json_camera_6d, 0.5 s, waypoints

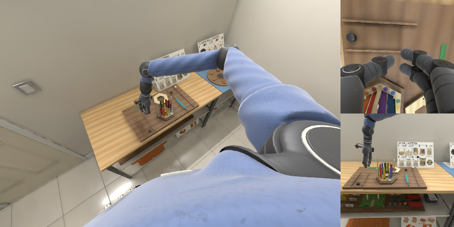R -201 -19 943, -19 60 78, -56 -71 41, 8, tips 0 -16 176, 15 15 179, -15 15 178. Base. Head -20 55. Camera 898, 0 -57 -82
{"arm": {"position": [-0.201, -0.019, 0.943], "rotation": [-0.803, 0.357, -0.477, -0.564, -0.715, 0.414], "gripper": 0.008, "thumb": [0.000, -0.016, 0.176], "index": [0.015, 0.015, 0.179], "middle": [-0.015, 0.015, 0.178]}, "base": [0.000, 0.000, 0.000], "head": [-0.346, 0.962]}

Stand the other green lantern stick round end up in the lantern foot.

{"arm": {"position": [-0.278, -0.097, 1.052], "rotation": [-0.817, 0.484, -0.313, -0.576, -0.674, 0.462], "gripper": 0.008, "thumb": [0.000, -0.016, 0.176], "index": [0.015, 0.015, 0.178], "middle": [-0.015, 0.014, 0.179]}, "base": [0.000, 0.000, 0.000], "head": [-0.344, 0.961]}
